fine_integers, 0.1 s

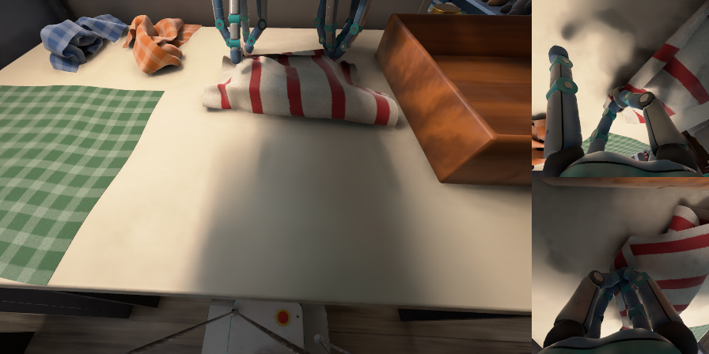R 554 -97 41, -17 0 -99, -69 71 12, 0, tips 0 -3 122, 6 0 125, 0 3 126, -10 0 118. L 544 66 43, -24 -1 -97, 1 -100 1, 0, tips 0 8 123, 83 0 119, 0 -6 123, -75 0 122. Base. Head 3 54. Camera 149 4 211, 58 3 -81, 5 -100 0
55386,-9735,4145,11327,-27590,-964,0,0,-344,12189,638,0,12510,0,339,12572,-998,0,11791,54385,6556,4337,31067,215,-3831,33,0,777,12347,8332,0,11863,0,-596,12286,-7549,0,12185,0,0,0,514,9511

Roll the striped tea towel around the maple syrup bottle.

55693,-9722,3986,11356,-27658,-929,0,0,1614,10703,-2765,0,9494,0,-3125,9592,795,0,10629,54709,6559,4175,31106,215,-3577,0,0,-1525,10750,8526,0,11796,0,2395,9825,-7503,0,12216,-6,0,0,517,9509
